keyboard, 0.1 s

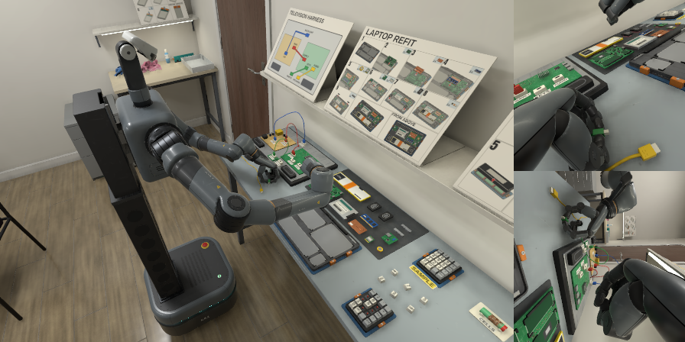R 202 761 942, 49 64 59, -65 -19 74, 0, tips 13 47 105, 24 46 107, 6 44 75, -13 40 67. L 8 878 1019, 2 93 -37, -98 -6 -19, 0, tips 18 -34 108, 25 -55 109, 6 -44 74, -13 -40 67. Base. Camera 877, -4 62 78, 100 6 0

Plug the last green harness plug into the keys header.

L> thumb 0 -4 -2 index -1 5 -2 middle 0 0 -2 ring 0 0 -3
